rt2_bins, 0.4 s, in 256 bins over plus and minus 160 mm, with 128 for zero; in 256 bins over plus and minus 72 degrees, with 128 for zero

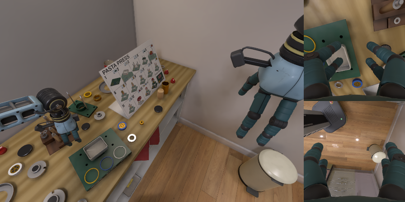R 302 -240 429, 0 0 -100, 88 -48 0, 112, tips 19 -66 131, 19 66 131, -19 66 131, -19 -66 131. L 438 326 123, -5 9 -99, 90 44 -1, 46, tips 19 30 131, 19 -32 131, -19 -32 131, -19 32 131. Base. Head -4 48. Camera 132 -5 667, 67 -4 -74, -6 -100 0

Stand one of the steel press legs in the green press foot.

0 128 128 128 128 128 128 0 128 128 128 128 128 128 128 128 128 128 128 128 147 184 131 120 125 107 200 128 124 128 128 132 128 128 132 128 128 124 128 128 128 128 128 128
